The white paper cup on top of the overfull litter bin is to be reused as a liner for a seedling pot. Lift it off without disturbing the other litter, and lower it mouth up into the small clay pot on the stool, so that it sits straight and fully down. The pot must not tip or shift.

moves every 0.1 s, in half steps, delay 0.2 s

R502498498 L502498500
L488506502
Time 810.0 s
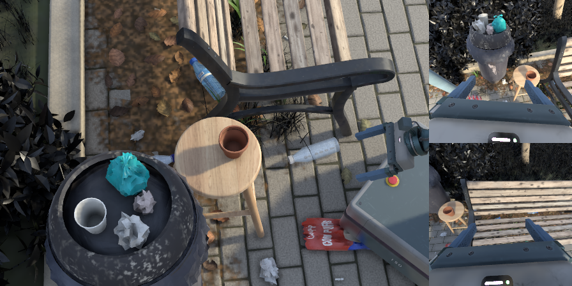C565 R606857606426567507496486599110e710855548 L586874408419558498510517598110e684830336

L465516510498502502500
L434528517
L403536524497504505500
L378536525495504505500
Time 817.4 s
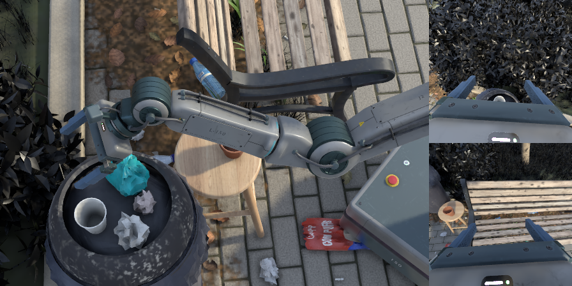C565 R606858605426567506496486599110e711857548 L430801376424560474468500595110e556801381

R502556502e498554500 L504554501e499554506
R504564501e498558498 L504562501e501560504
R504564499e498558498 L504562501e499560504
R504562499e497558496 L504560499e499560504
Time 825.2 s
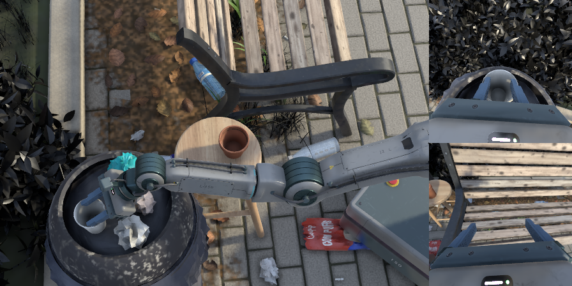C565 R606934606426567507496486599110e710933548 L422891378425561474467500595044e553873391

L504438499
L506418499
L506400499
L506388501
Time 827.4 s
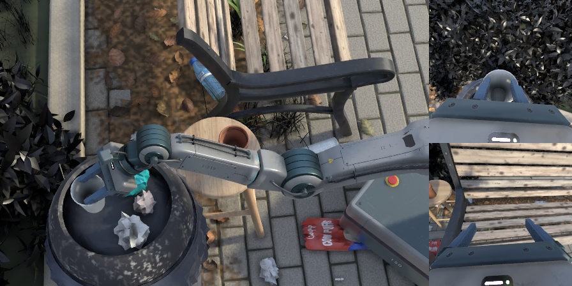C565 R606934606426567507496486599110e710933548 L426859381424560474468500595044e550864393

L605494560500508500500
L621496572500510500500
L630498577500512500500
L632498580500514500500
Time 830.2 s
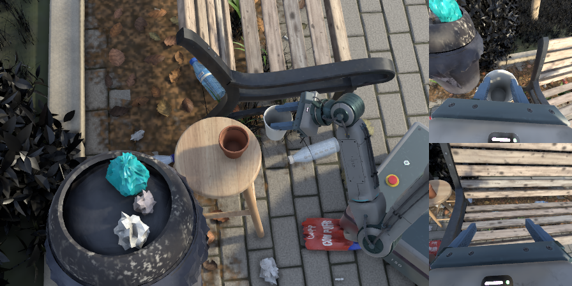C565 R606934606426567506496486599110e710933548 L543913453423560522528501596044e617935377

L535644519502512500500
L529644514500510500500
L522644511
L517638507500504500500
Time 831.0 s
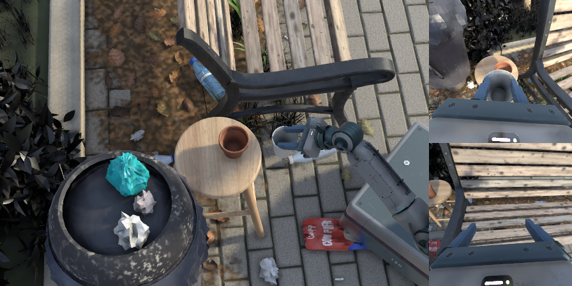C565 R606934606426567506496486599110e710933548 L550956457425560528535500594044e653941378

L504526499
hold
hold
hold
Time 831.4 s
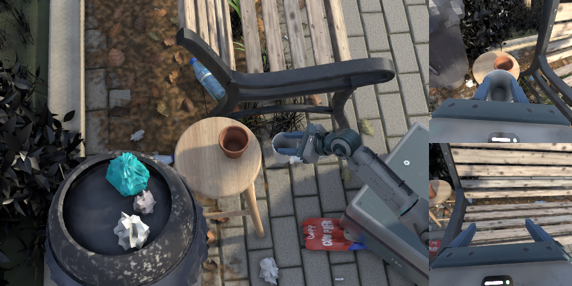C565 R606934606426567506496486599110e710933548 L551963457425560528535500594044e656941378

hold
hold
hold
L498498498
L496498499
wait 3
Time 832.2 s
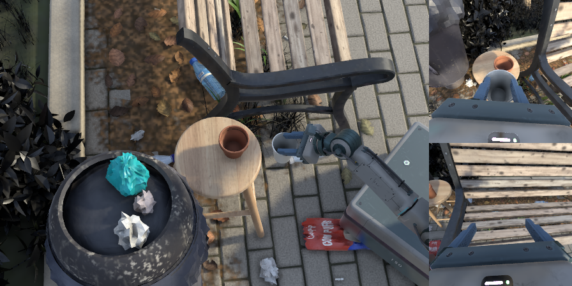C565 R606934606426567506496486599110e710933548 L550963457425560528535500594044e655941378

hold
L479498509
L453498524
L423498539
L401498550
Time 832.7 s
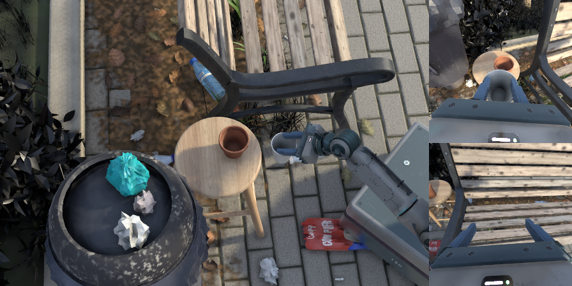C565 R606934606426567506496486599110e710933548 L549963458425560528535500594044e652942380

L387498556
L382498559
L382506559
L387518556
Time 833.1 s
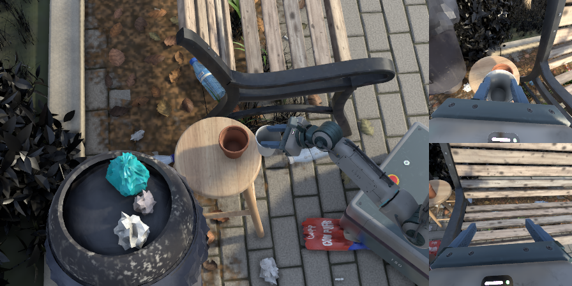C565 R606934606426567506496486599110e710933548 L534963466425560528535500594044e638944390

L410544545
L436568532
L466586518
L487592508
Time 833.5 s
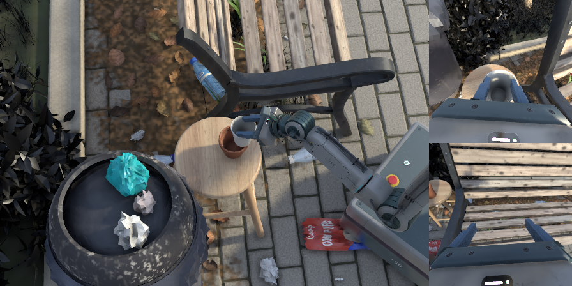C565 R606934606426567506496486599110e710933548 L517967474425561528535500594044e626943401

L498586502
L502578500
L502564500
L502554500
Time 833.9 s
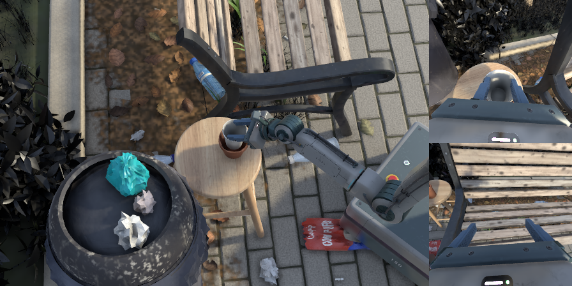C565 R606934606426567506496486599110e710933548 L513981476425560528535500594044e625943404

L502540498
L502528498
L502516498
hold
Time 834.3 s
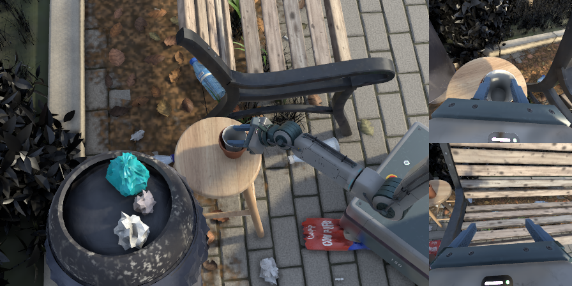C565 R606934606426567506496486599110e710933548 L514990476425560528535500594044e626943406

hold
hold
hold
L500498500
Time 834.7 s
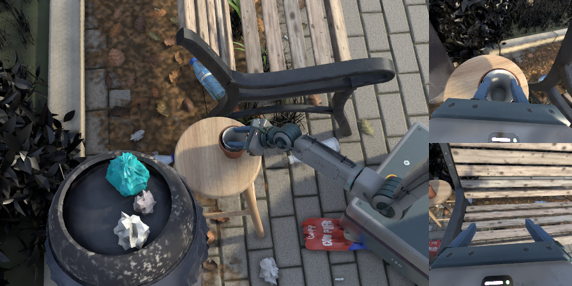C565 R606934606426567506496486599110e710933548 L514992476425560528535500594044e626943406

L500500500
hold
L500502500
hold
L500498500
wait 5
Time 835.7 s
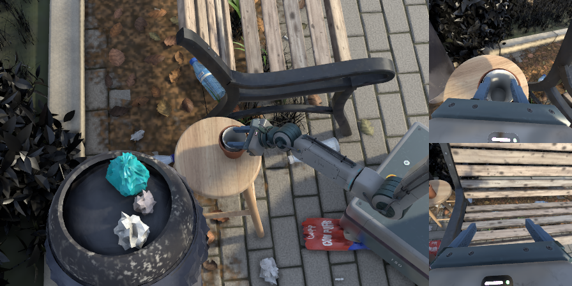C565 R606934606426567506496486599110e710933548 L514992476425560528535500594044e626943406

L502498498500500500490
L502498498500500500490
L502498498500500500490
hold
L500498500500500500490
hold
L500492500
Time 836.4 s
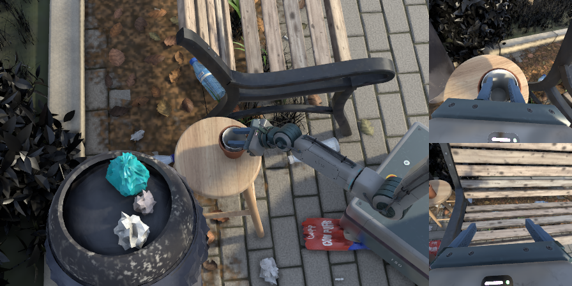C565 R606934606426567506496486599110e710933548 L514992476425560528535500594034e626943406

L504478497
L510458496
L521434491
L534416486500500500540
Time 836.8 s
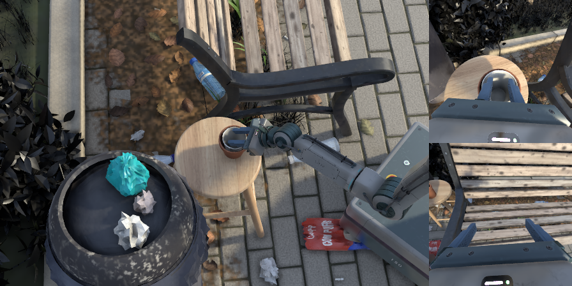C565 R606934606426567506496486599110e710933548 L514990476425560528535500594033e626943405

L551408480500500500540
L565406475500500502540
L573414472500500500540
L571424473500500500540
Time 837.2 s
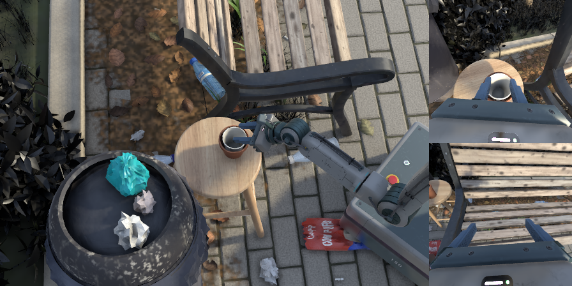C565 R606934606426567506496486599110e710933548 L520977473425560528535500594063e631944399

L559438476500500500529
L548452482
L529470489
hold
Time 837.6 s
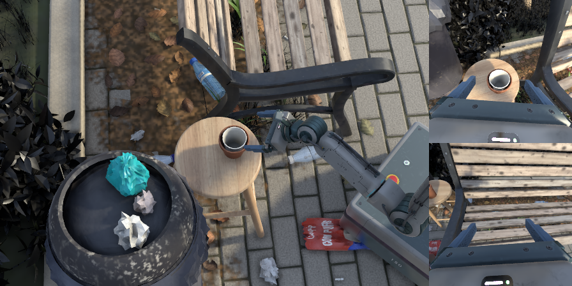C565 R606934606426567506496486599110e710933548 L530966469425560528535500594110e638944393

L506492497
hold
hold
hold
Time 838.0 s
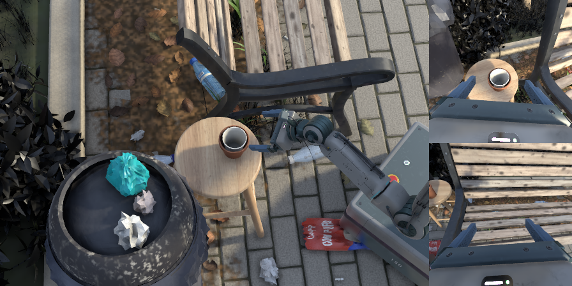C565 R606934606426567506496486599110e710933548 L532965469425560528535500594110e639944392

hold
hold
hold
hold
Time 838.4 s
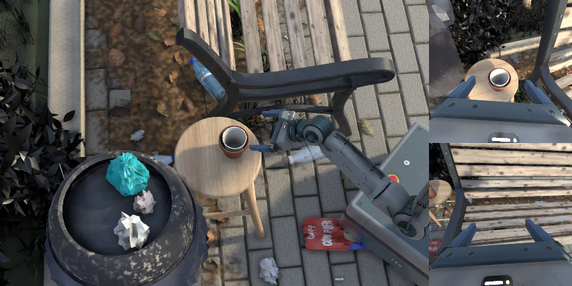C565 R606934606426567506496486599110e710933548 L532964469425560528535500594110e639944392

hold
hold
hold
hold
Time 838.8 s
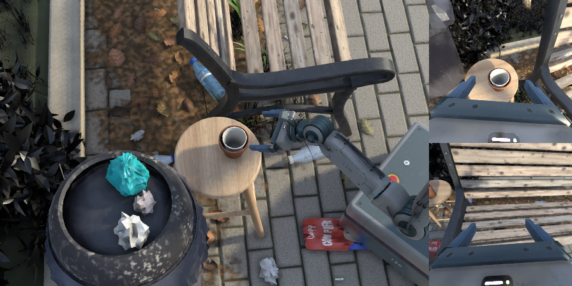C565 R606934606426567506496486599110e710933548 L532964469425560528535500594110e639944392

done
